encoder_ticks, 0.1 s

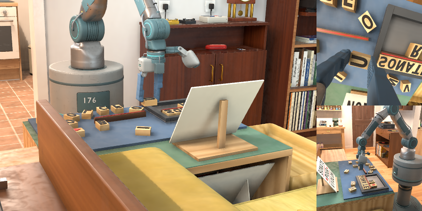R joints -16 34 105 0 40 12, 549 151 93, 1 0 -100, -7 100 0, 49. Torso joints 65. Base. Camera 2029 -358 515, -91 32 -28, 33 94 2
1863,2440,3244,2048,2501,2190,49,65,0,0,2048

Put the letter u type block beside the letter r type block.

1826,2417,3281,2049,2493,1971,41,65,0,0,2048
